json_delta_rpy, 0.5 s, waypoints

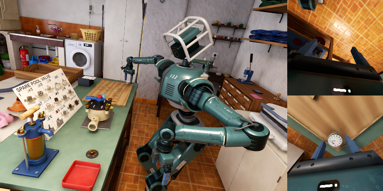R 201 -731 886, 0 0 -100, 59 -81 0, 64. L 281 403 853, 0 0 -100, 0 100 0, 110. Base. Camera 571 916 1437, -29 -88 -38, -96 27 12

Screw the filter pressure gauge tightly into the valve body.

{"right": {"position": {"x": 0.3, "y": 0.0, "z": -17.4}}, "left": {"position": {"x": -0.2, "y": -0.2, "z": 0.3}}, "base": {"forward": -0.1, "left": -0.1, "turn_left": 0.0}}
